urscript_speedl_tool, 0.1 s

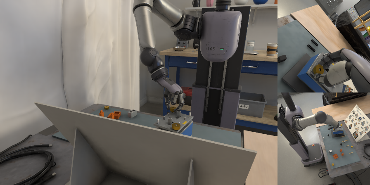R 124 274 669, -1 100 -1, 80 0 -61, 17, tips 11 24 104, 19 55 104, 5 53 105, -8 36 47. Base. Camera 1146, 0 31 95, 100 0 0

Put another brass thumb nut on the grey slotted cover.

speedl(in_tool([0.011, 0.001, 0.009, 0.01, 0.01, 2.01]), a=5)
rq_move(248)
set_thumb([0.000, 0.000, 0.000])
set_index([0.000, 0.000, 0.000])
set_middle([0.000, 0.000, 0.000])
set_ring([0.000, 0.000, 0.000])
set_base([0.000, 0.000, 0.00])
